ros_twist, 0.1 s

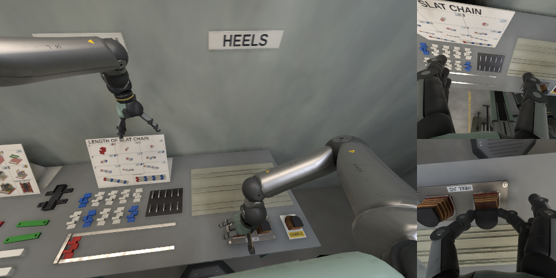R 281 -176 882, 3 1 -100, 4 100 1, 35, tips 0 -28 144, 23 77 145, 0 25 146, -23 84 143. L 640 221 1197, 0 0 -100, 0 -100 0, 126, tips 0 76 145, 23 -74 147, 0 -74 147, -23 -74 147. Base. Camera 138 -12 1593, 71 -10 -69, -14 -99 0

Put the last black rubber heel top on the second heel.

right_twist: {linear: {x: -0.004, y: 0.001, z: -0.010}, angular: {x: 0.00, y: 0.00, z: 0.00}}
right_gripper: {position: 0.020}
right_thumb: {thumb_x: 0.000, thumb_y: 0.000, thumb_z: 0.000}
right_index: {index_x: 0.000, index_y: 0.000, index_z: 0.000}
right_middle: {middle_x: 0.000, middle_y: 0.000, middle_z: 0.000}
right_ring: {ring_x: 0.000, ring_y: 0.000, ring_z: 0.000}
left_twist: {linear: {x: 0.000, y: 0.000, z: 0.000}, angular: {x: 0.00, y: 0.00, z: 0.00}}
left_gripper: {position: 0.126}
left_thumb: {thumb_x: 0.000, thumb_y: 0.000, thumb_z: 0.000}
left_index: {index_x: 0.000, index_y: 0.000, index_z: 0.000}
left_middle: {middle_x: 0.000, middle_y: 0.000, middle_z: 0.000}
left_ring: {ring_x: 0.000, ring_y: 0.000, ring_z: 0.000}
cmd_vel: {linear: {x: 0.000, y: 0.000}, angular: {z: 0.00}}
